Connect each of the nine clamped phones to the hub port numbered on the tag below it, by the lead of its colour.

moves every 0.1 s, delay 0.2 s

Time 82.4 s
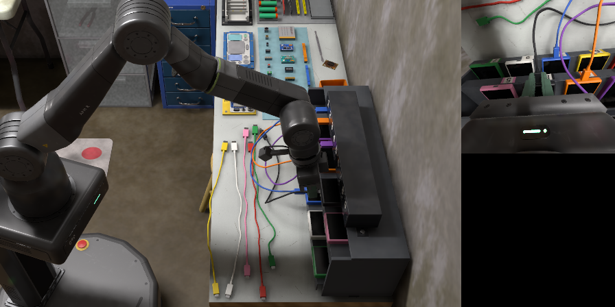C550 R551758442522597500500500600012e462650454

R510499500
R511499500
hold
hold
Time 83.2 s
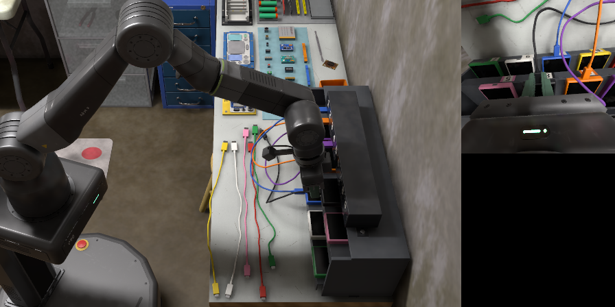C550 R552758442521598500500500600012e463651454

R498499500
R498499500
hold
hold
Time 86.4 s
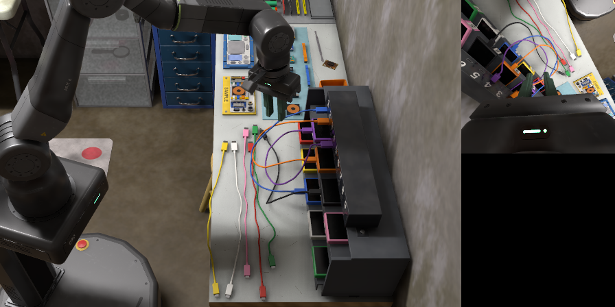C550 R527731482510599495414511550022e439634470

R488513533496482500500
R489517532496482499500
R491521530497482499500
R492525526497482499500
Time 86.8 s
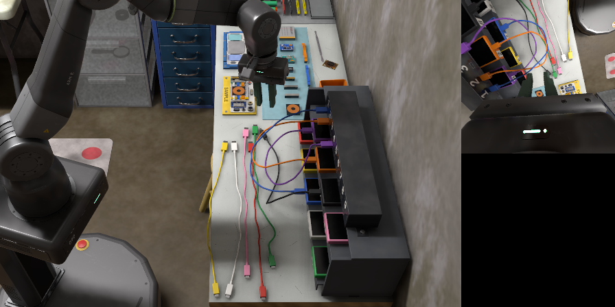C550 R522739498512599491403514520022e438636478

R494528523496482498500
R497531519496482498500
R499534515497482498500
R501535511497482497500
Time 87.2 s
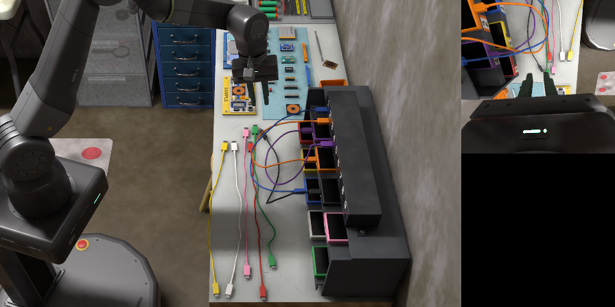C550 R521750507516598489401516496022e440640486

R502535508497482497500
R503533505497483497500
R503531503498485497500
R503525502499488497500
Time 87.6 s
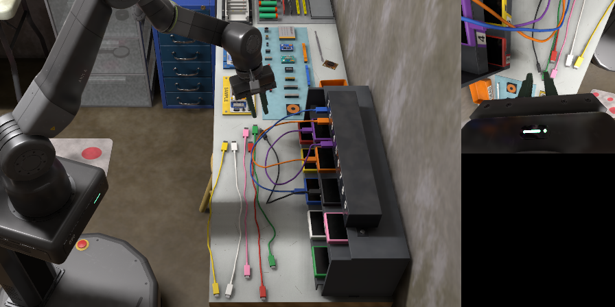C550 R522766511523597489407519469022e446647492

R503519501499491498500
R502513501499494499500
R501508500500497499500
R500504500500498499500
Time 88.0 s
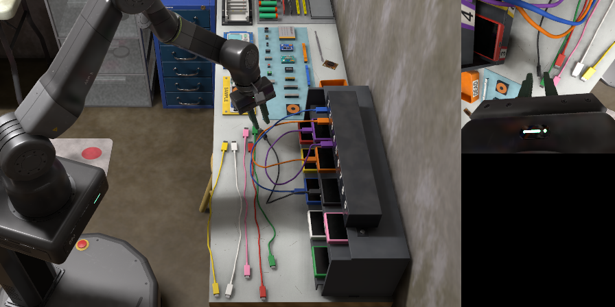C550 R524775512527596491413520455022e449652495

hold
R499500500
hold
hold
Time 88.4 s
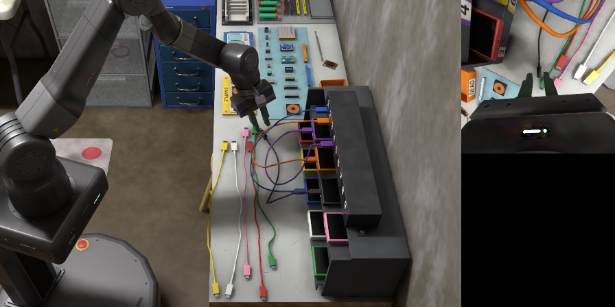C550 R524777512528596491414521453022e450652495

hold
R500506498500504500497
R501514498500507500500
R502517499500505500500
R502514500500502500500
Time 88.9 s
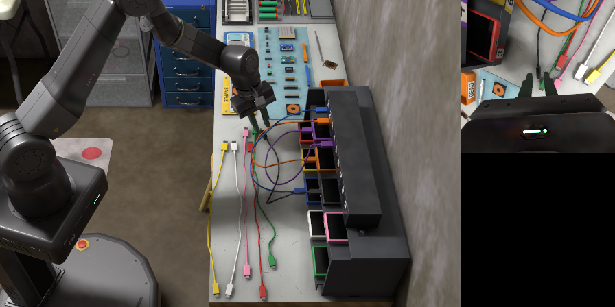C550 R524781512527596489411520459022e452655496

R500508500
hold
hold
R499499499500500500481
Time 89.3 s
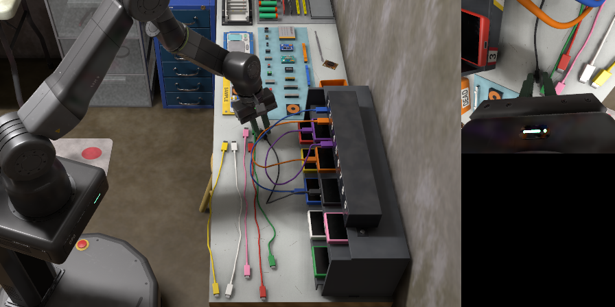C550 R525784512527596489411520460019e454658498

hold
R499499499
hold
hold
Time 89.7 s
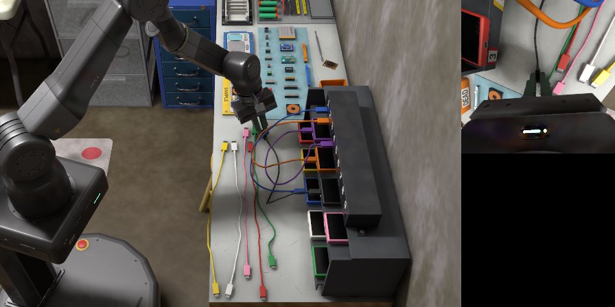C550 R525784512527596489411520460008e454658498

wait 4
R495493500499501502500
R490486501498502504500
R482481504496503509500
R474480507494503514500
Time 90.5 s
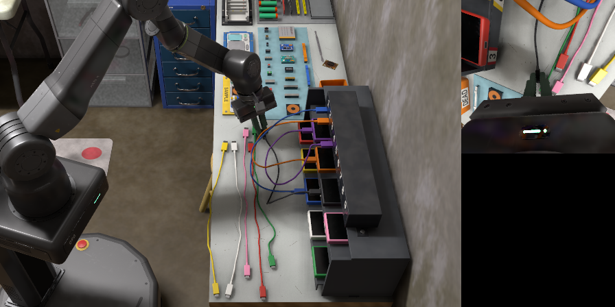C550 R522780513522597486409515461008e452656498

R468482510493504517500
R465484512493504517500
R464488513493504518500
R465492512494504518500
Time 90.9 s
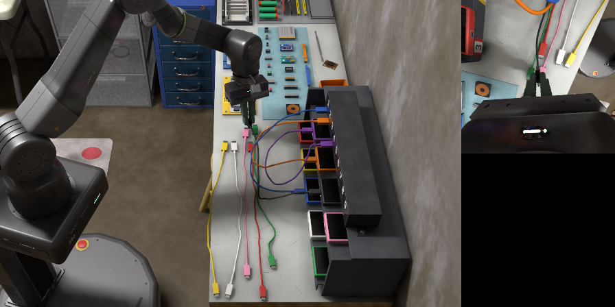C550 R509773518497597476407489466008e448654501

R473504511494504518500
R483516508494504517500
R495522503495504515500
R504521499497503512500
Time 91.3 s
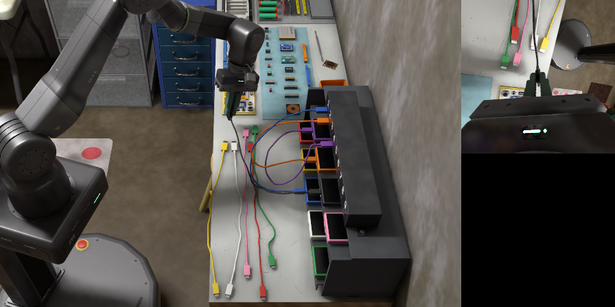C550 R499777522471591469411463473008e451662507

R505517497498502508500
R503512498499501504510
R500506499
hold
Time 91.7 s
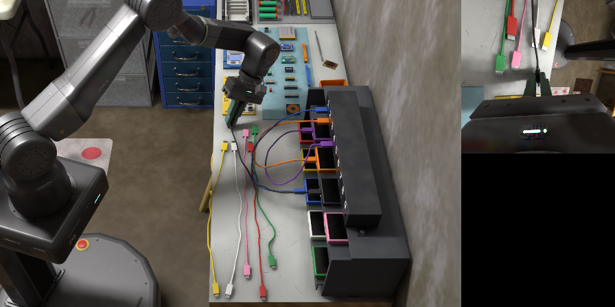C550 R501783522461586467415453477008e459674509

hold
hold
hold
R500498500500500500506
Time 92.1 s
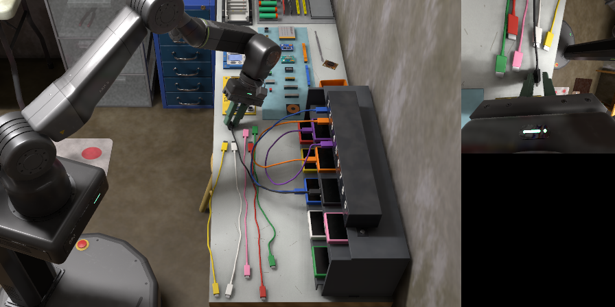C550 R501784522461586467415453477018e459674509

R501495501502501499500
R502492501504502497500
R501492501508503493500
R500494500512504490500
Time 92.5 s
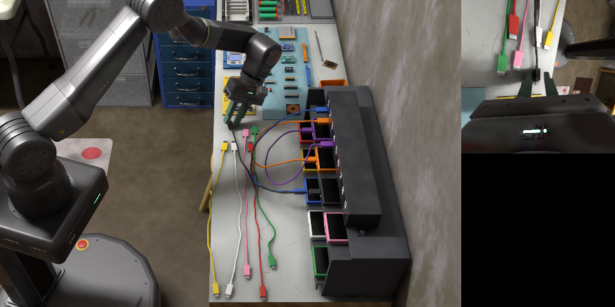C550 R502782522463589472413457476024e459672508

R499494500514504489500
R499494500515503489500
R499495500515503488500
R499495499515502489500
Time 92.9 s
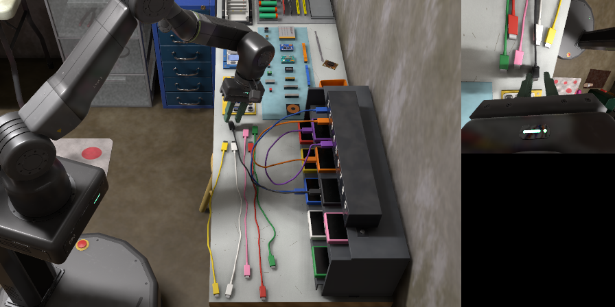C550 R502780522478597493406477474024e454660501

R499495499514501490500
R499495499513501491500
R499496499509501493500
R499498499505500496500
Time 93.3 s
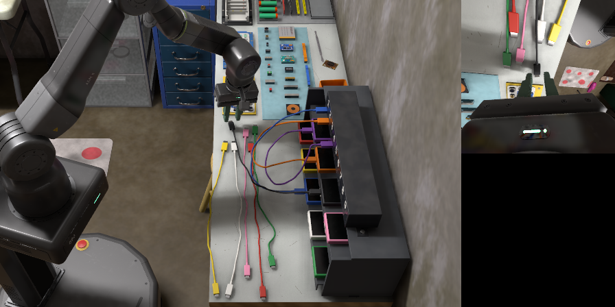C550 R502778522491599512404495474024e449651494

R499499500503500498500
hold
hold
hold
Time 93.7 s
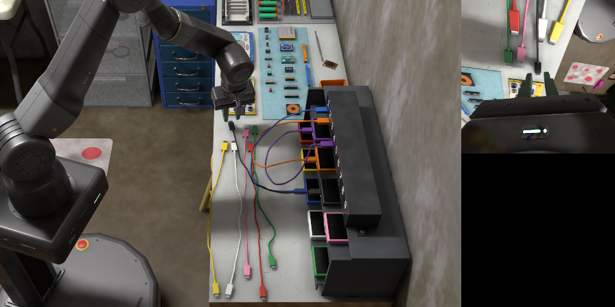C550 R502778522496598517403500474024e448649493

hold
hold
R499499498
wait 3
R499503498498501499500
R499507496495503499500
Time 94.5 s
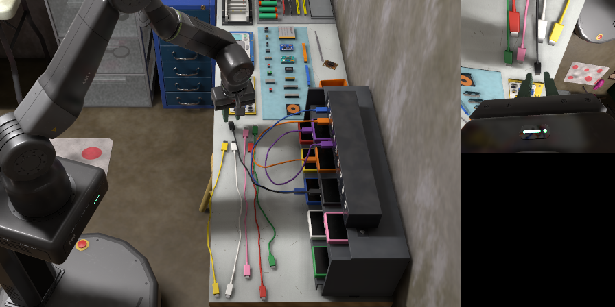C550 R502778522496598517403500474024e448649492

R499512497493505498500
R499514498493505498500
R498514499495503499500
R499512499
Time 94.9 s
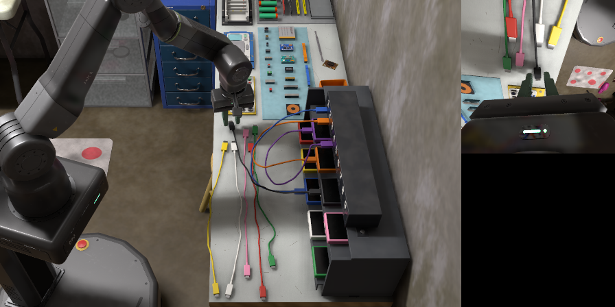C550 R502783521498600508402500480024e449652496

R499507499
hold
hold
R500499500500500500476
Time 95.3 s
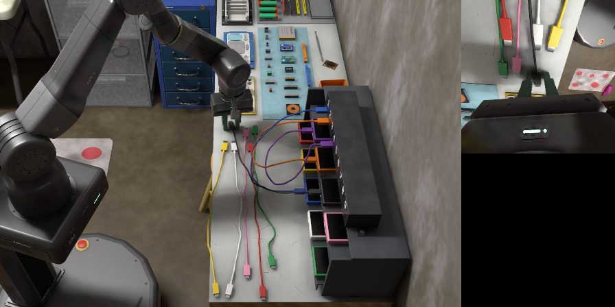C550 R502786521498600506402500481024e450654498

hold
hold
hold
hold
hold
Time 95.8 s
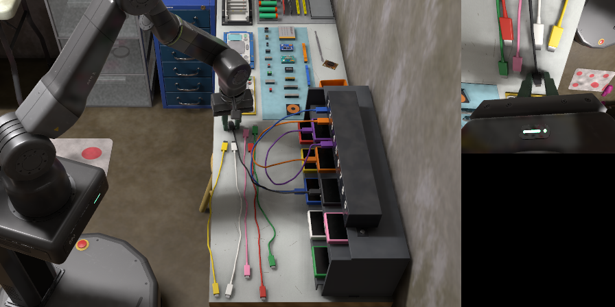C550 R502787521498600506402500481020e450654498

hold
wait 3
R496490497500501500500
R493481494500503500500
R489475484501509500500
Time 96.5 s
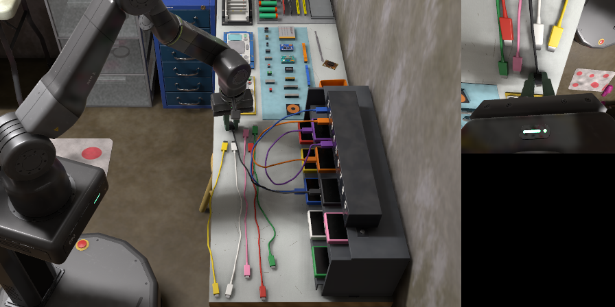C550 R502785521498600506402499481015e449653497

R486473473501514500500
R486473464501517500500
R488476460501518500500
R493479457501519500500
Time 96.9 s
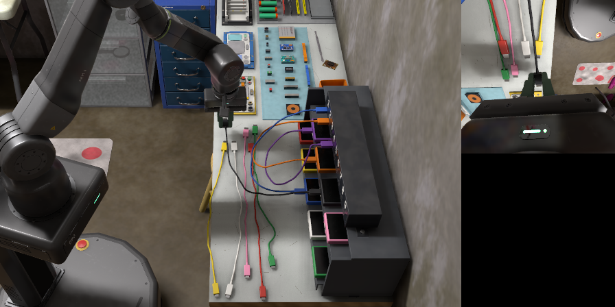C550 R496773508500600508400500504015e442642488

R497480456501519500500
R501480456501518500500
R504481456500518500500
R507482456500518500500
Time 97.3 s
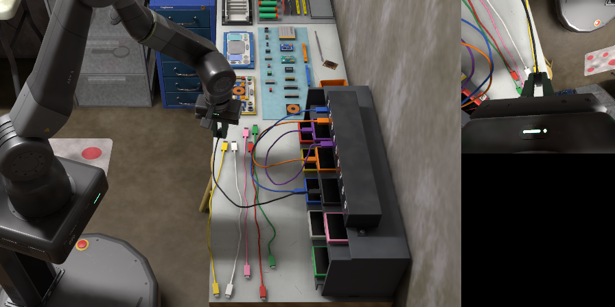C550 R495764489503599510405500531015e436634475

R510483456501518500500
R513483456501519500500
R515483457501519499500
R518484459500518499500
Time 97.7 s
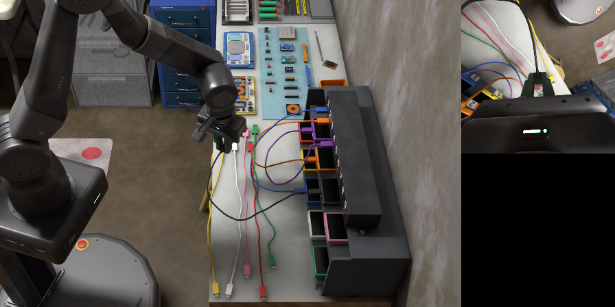C550 R500757470506599510418499557015e434630464

R521484460500518499500
R524485461500518499500
R526486463501518499500
R529487465501519499500
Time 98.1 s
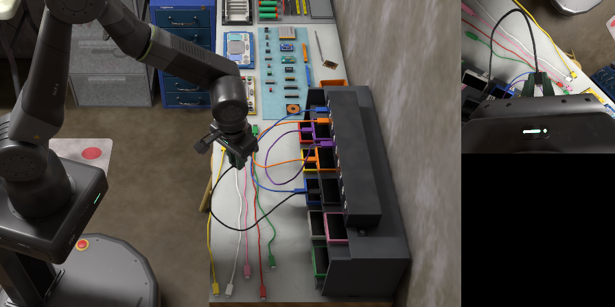C550 R510750452510599509436499577015e435630456

R531488467500519499500
R533488469500518499500
R536489472500518498500
R538491474500518498500
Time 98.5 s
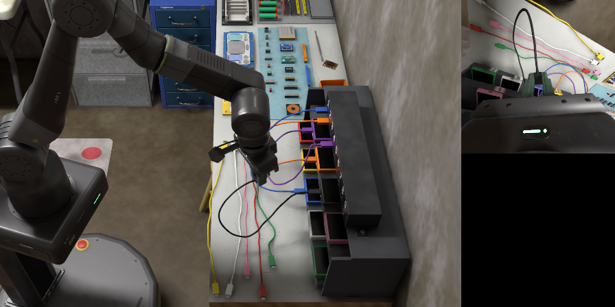C550 R522746440512599507458499591015e441633450

R539492477500518499500
R540493481500518499500
R539494485500517498500
R533497489500514498500
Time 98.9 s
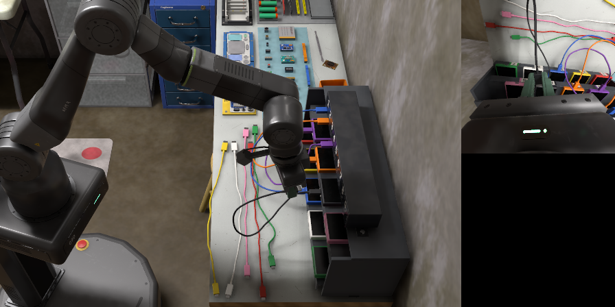C550 R540742429515599503484499599015e451640447

R526498494500510499500
R518499497500505499500
R512500499
R506500499
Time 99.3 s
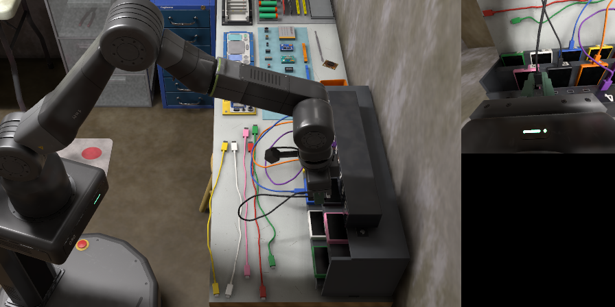C550 R552742426517599501500499600015e459647446

R503499499
hold
R499499500
hold
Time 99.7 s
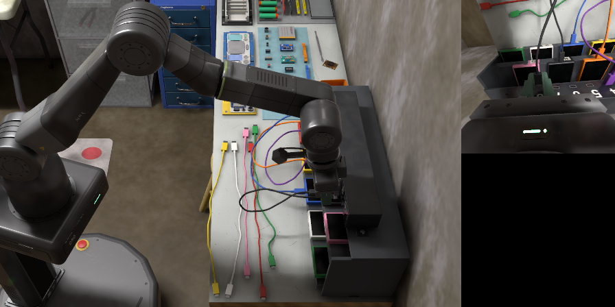C550 R554742426517598501500499600015e461648446

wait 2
R501499500
R503498500
R504499500
R503499500
R503499500
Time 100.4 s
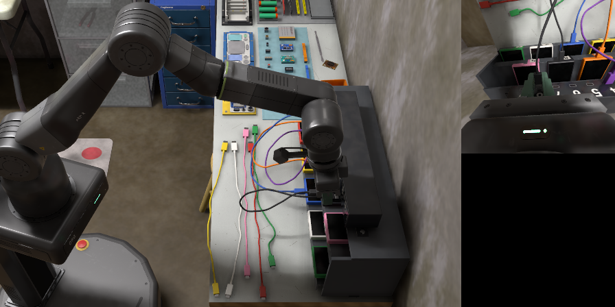C550 R555741426517598501500499600015e462649446

R504499500
R506499500
R509499500
R510499500
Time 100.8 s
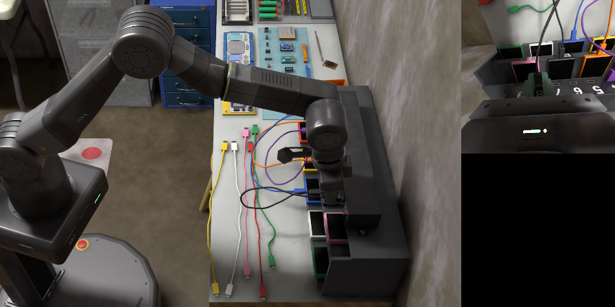C550 R557742426517599501500499600015e463651446

R510500500
R511500500
hold
hold
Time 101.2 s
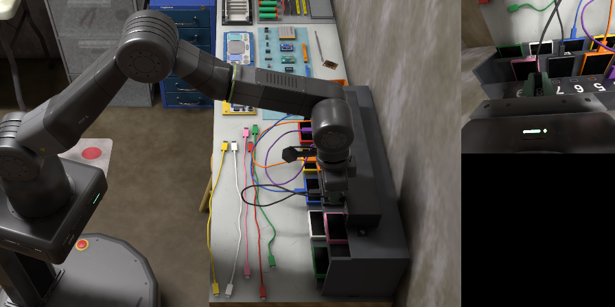C550 R558741426515599501500499600015e465654445

R506500500
R502500500
R500500500
R498500500
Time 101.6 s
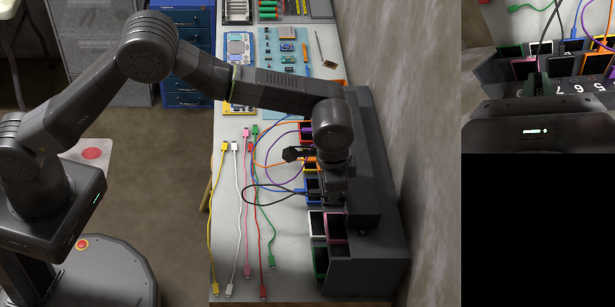C550 R558741426516599501500499600015e464652446

hold
R498499500
hold
hold
R498499500500500500510
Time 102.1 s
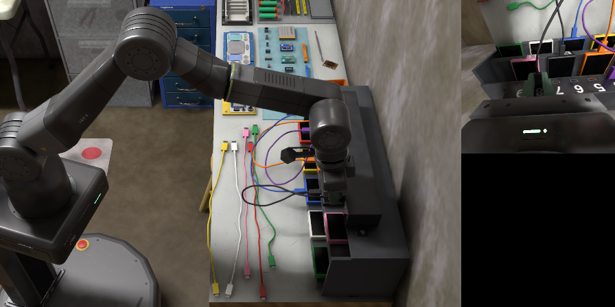C550 R558742426517598501500499600015e463651446

R498499500500500500507
hold
hold
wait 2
R499500500
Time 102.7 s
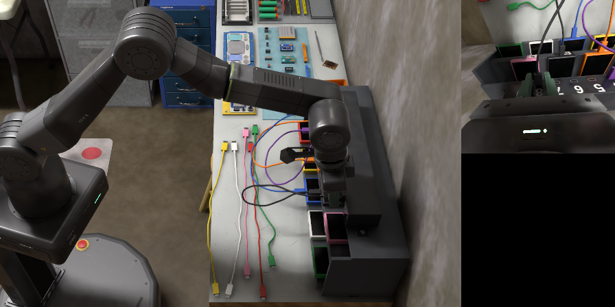C550 R558742426517598501500499600022e463651446

hold
hold
hold
R496491500500501500500
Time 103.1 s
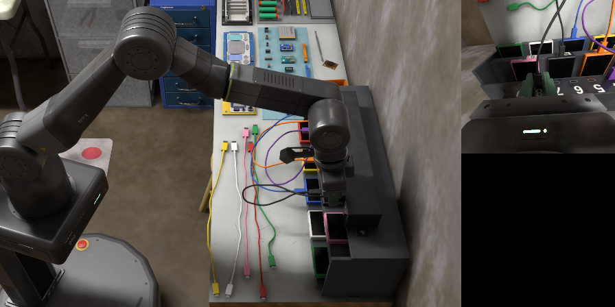C550 R558742426517598501500499600022e463651446

R492481499500503500500
R488472499500508499500
R486467499500514499500
R483464498500517500500
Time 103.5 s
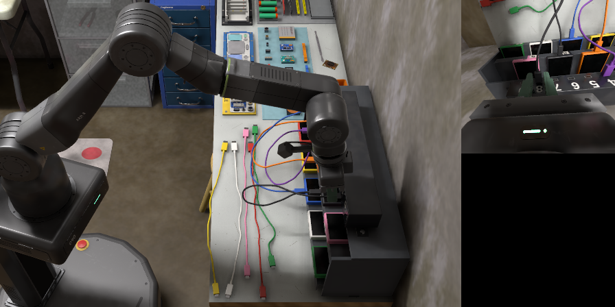C550 R555733426518598499509499600022e459647446

R481465496500518500500
R475473491500518500500
R469484487500518499500
R468501483499518499500
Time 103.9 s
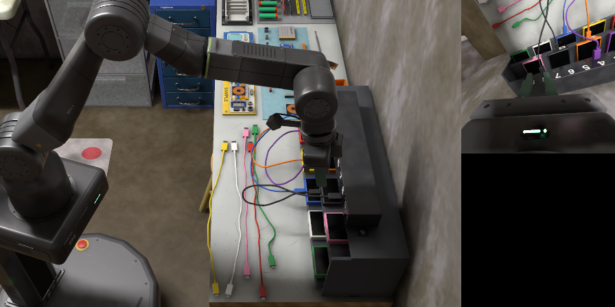C550 R545720423518598494535499594022e449639447

R471516483499517500500
R476526484500517500500
R479530486500518500500
R482534489499518500500
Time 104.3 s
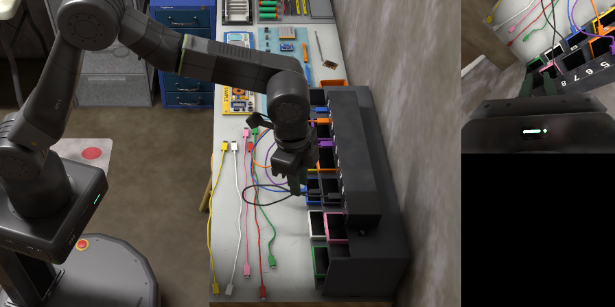C550 R535726417517598490556499583022e442634445

R485536491499518500500
R488537493499518499500
R491538494499518499500
R493539496500518500500
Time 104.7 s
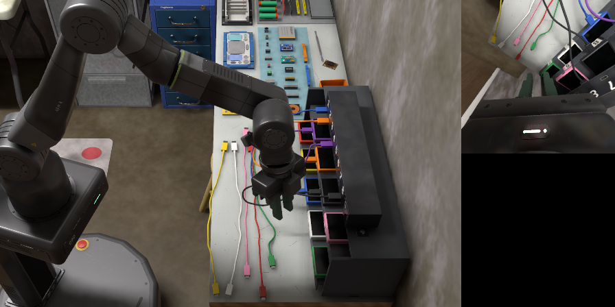C550 R528744412513598484579500562022e445636444

R495539497500518500500
R496539498499518499500
R497538499499517499500
R498535499499516500500
